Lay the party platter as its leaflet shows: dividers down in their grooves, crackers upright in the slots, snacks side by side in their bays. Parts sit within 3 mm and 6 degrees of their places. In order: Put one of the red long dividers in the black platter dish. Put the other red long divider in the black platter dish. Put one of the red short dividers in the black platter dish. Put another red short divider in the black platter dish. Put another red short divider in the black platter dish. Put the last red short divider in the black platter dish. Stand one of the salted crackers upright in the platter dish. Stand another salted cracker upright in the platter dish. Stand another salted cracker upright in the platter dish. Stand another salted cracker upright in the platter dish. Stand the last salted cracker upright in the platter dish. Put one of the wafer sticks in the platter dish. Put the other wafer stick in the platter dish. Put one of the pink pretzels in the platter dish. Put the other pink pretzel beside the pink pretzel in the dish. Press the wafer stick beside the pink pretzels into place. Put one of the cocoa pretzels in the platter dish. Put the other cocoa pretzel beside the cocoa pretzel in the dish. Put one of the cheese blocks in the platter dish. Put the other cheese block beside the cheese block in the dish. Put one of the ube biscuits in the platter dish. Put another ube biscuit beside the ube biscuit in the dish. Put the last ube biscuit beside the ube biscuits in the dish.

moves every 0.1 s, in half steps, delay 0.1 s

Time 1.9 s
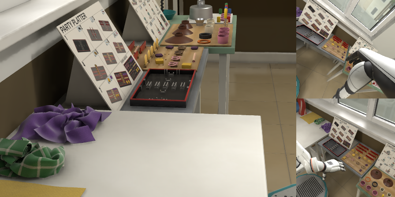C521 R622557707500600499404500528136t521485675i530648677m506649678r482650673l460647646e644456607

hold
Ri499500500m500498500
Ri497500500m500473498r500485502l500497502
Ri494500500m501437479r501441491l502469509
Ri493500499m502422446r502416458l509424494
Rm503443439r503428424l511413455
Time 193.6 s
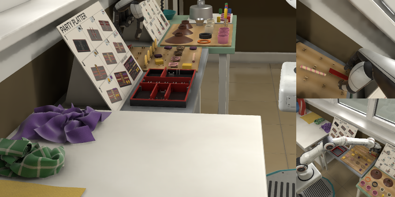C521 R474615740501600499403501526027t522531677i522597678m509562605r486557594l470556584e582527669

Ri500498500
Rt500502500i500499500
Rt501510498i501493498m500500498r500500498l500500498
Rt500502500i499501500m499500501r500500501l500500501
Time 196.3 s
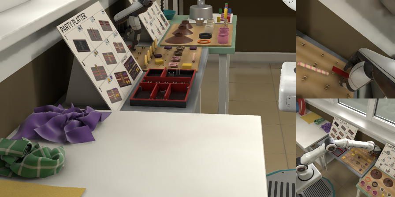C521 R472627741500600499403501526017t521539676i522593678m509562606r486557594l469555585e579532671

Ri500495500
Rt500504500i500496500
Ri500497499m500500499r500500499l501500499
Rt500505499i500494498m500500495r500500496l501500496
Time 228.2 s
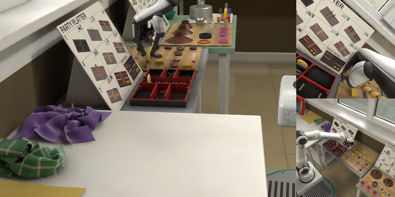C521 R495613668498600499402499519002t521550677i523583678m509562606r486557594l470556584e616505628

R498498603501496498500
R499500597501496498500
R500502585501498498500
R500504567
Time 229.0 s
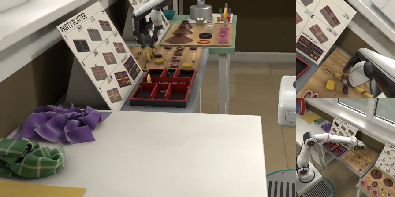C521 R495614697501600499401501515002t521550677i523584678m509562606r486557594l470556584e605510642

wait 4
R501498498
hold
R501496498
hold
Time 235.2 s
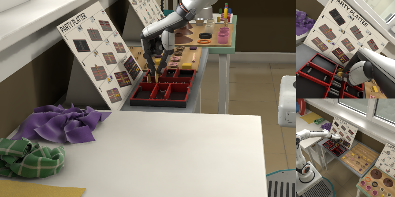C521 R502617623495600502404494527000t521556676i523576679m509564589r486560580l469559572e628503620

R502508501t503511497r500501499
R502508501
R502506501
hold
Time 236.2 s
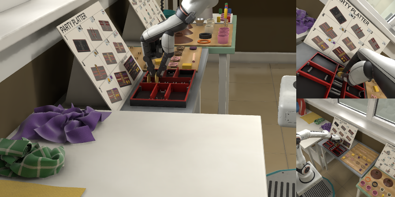C521 R502619623495600502404494527000t522556677i523576679m509564589r486561579l469559572e627503620

R502506501
hold
hold
hold
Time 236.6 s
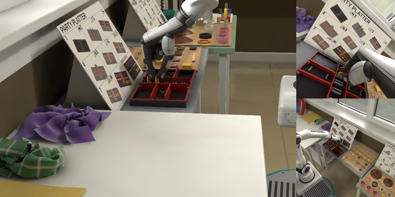C521 R502621623495600503404494527000t522556677i523576679m509564589r486561579l469559572e626503620

Rt501506498i501494498
Rt500501500i500499500
Rt500499500i500501500
Rt500498500i500502500
Rt501498500
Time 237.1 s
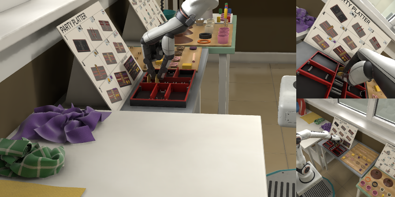C521 R502621623495600503404494527000t521555677i523578679m509564589r486561579l469559572e626503620

Rt500497500i499503500
Rt500496500i499505500m500499506r500498505l501498504
Rl500498504
Ri500503500m500498511r500496506l501498508
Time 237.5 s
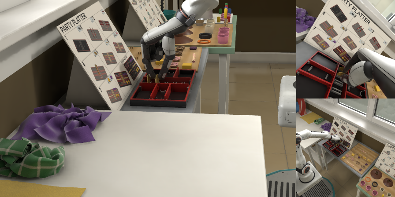C521 R502621623495600503404494527000t521551677i523581679m509563592r486559582l469558574e626503620

Rm500500506r500498507l501498506
R502498501m500502505r500499506l500500505
R504494500m500500503r500500506l500500502
R505482503m500500503r500500503l500500503
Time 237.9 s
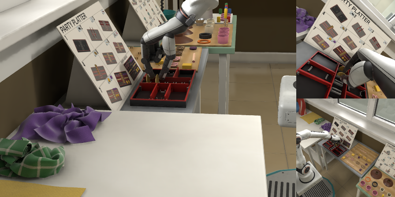C521 R502621623495600503404494527002t521550677i523583679m509563600r486557590l469556582e626503620

R502464511m500500503r500500503
R498460539498498499500m500500503
R496474576499496497500l501500501
R493490603499496497500
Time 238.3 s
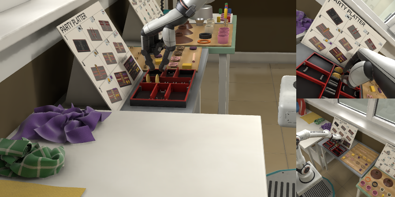C521 R502614628495600502404495526001t521550677i523583679m509563604r486557593l469556584e630502621

R493496610499496497500
R493496610500496500500
R495498611500496500500
R495498611501496498500
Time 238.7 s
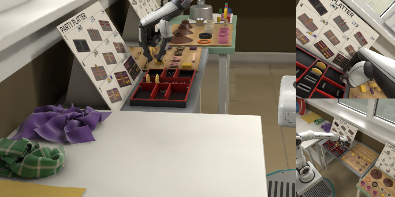C521 R501613651497600500403497523001t521550677i523583679m509562605r486557594l470556584e625503623

R495496611501496498500
R495496611503496499500
R495498611503496499500
R494498608501496498500
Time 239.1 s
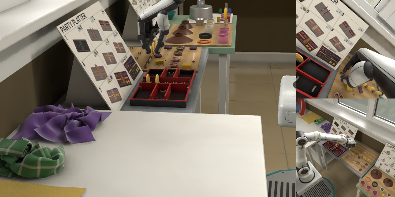C521 R499613676498600500402498520001t521550677i523583679m509562605r486557594l470556584e618504629

R494498608501496498500
R494498608501496498500
R494500601501496498500
R494502591
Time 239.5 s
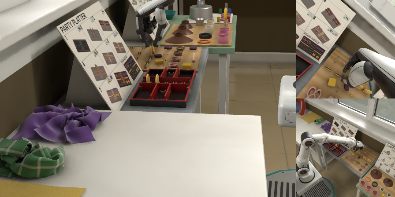C521 R498613699500600499401500516001t521550677i523583679m509562605r486557594l470556584e609509640

R498504570502498501500
R500504545
R501502520
R501500503
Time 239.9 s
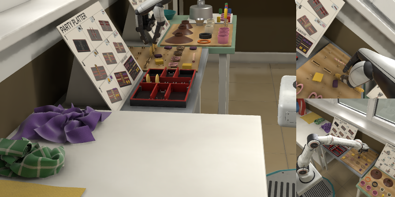C521 R497614713500600499401500514001t521550677i523583679m509562605r486557594l470556584e603513649

hold
hold
hold
hold
hold
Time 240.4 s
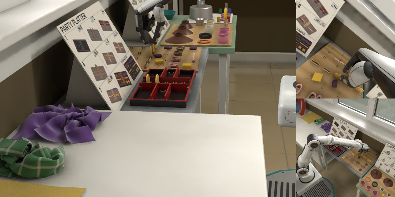C521 R497614713500600499401500514001t521550677i523583679m509562605r486557594l470556584e603513649

R502496497
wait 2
R501498498
hold
R501500498t500499500i500501500
R501512498t500498500i500502500
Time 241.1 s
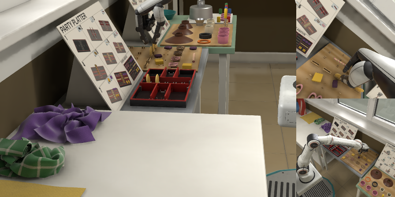C521 R497614713500600499401500514001t521550677i523583679m509562605r486557594l470556584e603513649

R502528497
R502530497i499502500
R502522497
R501510498
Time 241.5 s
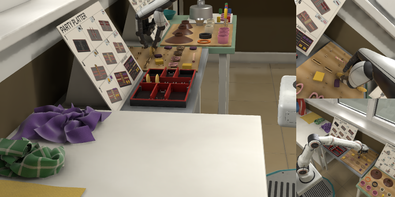C521 R497619712500600499401500514004t521548677i523585679m509562605r486557594l470556584e602514650

hold
hold
hold
Rt500506500i501494500
hold
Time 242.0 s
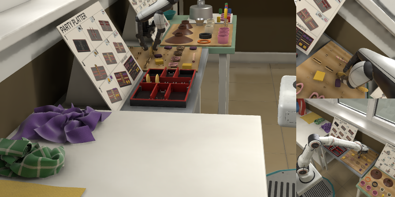C521 R497620712500600499401500514004t521548677i522585679m509562605r486557594l470556584e602514650

Ri501493500
Rt500505500i501493500
Rt500505500i501494500
Rt500502500i501496499
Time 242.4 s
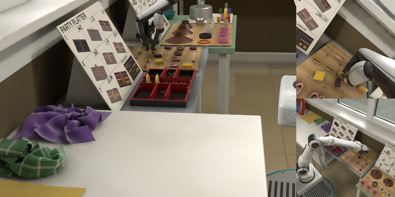C521 R497620712500600499401500514000t521555677i523578679m509562605r486557594l470556584e602514650

Rt500504498i501493497m500499499r500500499
Rt500508496i501490496m500499496r500500496l500500497
Rt501512495i502487495m500499495l501500496
Rt501512496i502488496m500500495r500500496l501501496
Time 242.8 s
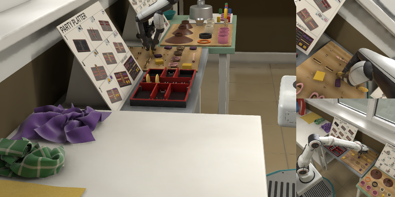C521 R497620712500600499401500514000t521555676i523576678m509562603r486557591l470556583e602514650

Rm500500495r500500496l501501496
Rm500500496r500500496
Rm500500496r500501496l500501497
Rm500500496r500501496l500501497
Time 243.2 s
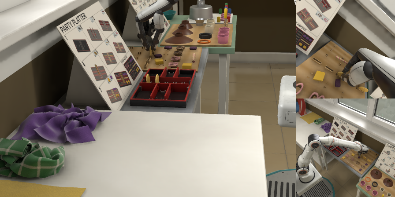C521 R497620712500600499401500514000t521555676i523576678m509562597r486557587l470557578e602514650

hold
R503496499m500500496r499501496l500501497
R501490498
R502478497m500501497l500501497
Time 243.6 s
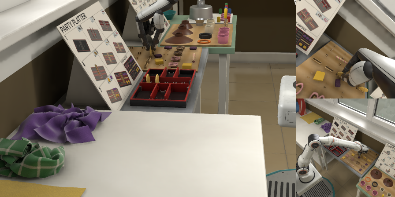C521 R497620712500600499401500514000t521555676i523576678m509562592r486558582l469558575e602514650

R503456492m500502498r500502498
R504440476
R508434448502502501500
R512448422502504501500t502511497m500500499r499502499
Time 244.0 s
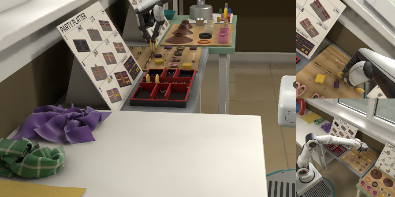C521 R497611708499600500401500515000t521555676i523575678m509564590r486560580l469559572e605512647

R514472404502504501500
R515492395499504502500
R516498394499504502500
R516498394499504502500
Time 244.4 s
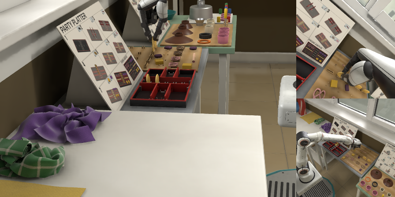C521 R500605688498600501402498519000t521556676i523576678m509564589r485561579l469559572e615506635

R516498394499502502500
R515498395499502502500
R515498395499504502500
R516500394499504502500
